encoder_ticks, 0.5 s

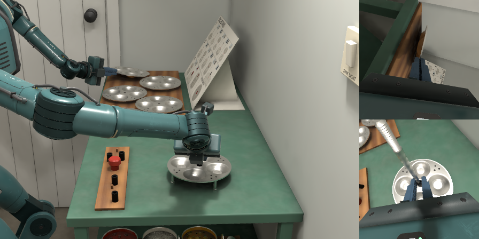R joints 78 46 -95 61 -45 53 -76, 612 -246 61, 26 67 -70, 93 -36 1, 14. L joints 58 84 -103 102 -29 -55 -138, 469 569 48, 83 50 -25, 22 12 97, 3. Torso joints 342. Base. Camera 305 -1276 628, 22 89 -40, 97 -23 2
2937,2575,968,2739,1539,2655,1185,14,2712,3007,874,3208,1718,1422,474,3,342,0,0,2048

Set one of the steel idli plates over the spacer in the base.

2941,2578,965,2742,1535,2657,1190,34,2698,3007,883,3230,1616,1321,518,0,342,0,0,2048
